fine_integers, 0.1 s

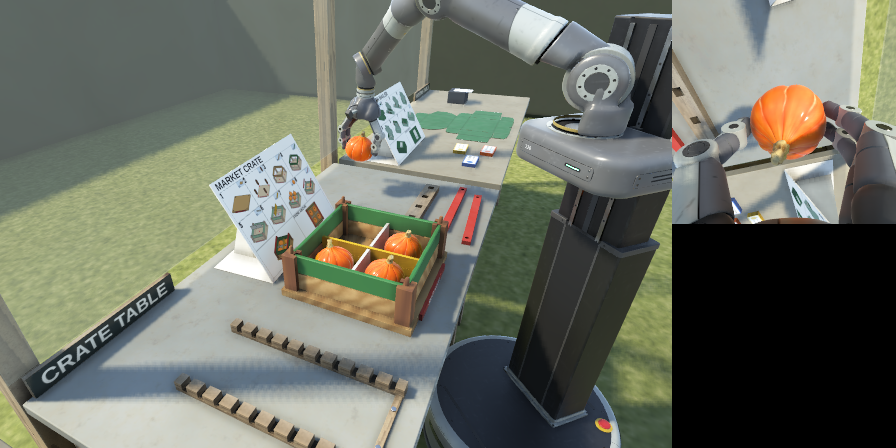R 329 -637 185, 2 -7 -100, 52 -85 7, 91, tips 0 -54 177, 30 57 178, 0 60 178, -30 125 157. Base. Camera 832 663 677, -25 -83 -51, -95 30 -2
32891,-63661,18550,29510,8352,41,9065,0,-5352,17706,3034,5679,17839,0,6043,17784,-3034,12469,15673,0,0,0

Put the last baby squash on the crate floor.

35124,-58335,21529,30010,6685,-92,7593,0,-3571,17514,3034,4499,17813,0,4780,17783,-3034,12379,15686,-7,0,-3
